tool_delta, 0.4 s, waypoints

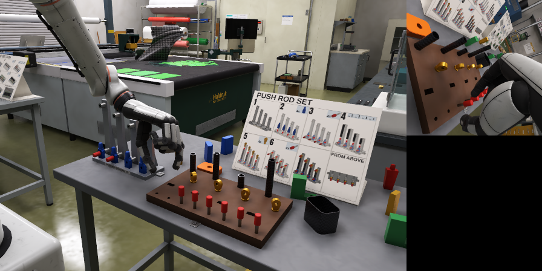R -101 369 795, 17 90 -41, 99 -15 7, 25, tips 21 34 176, 22 99 178, 9 62 105, -14 57 93, -30 56 84. Base. Camera 462, 1 33 94, 100 -2 0

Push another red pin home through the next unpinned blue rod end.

R461548523508471478500t500500500i500499500m500500500r500500499l501500499 B500500500
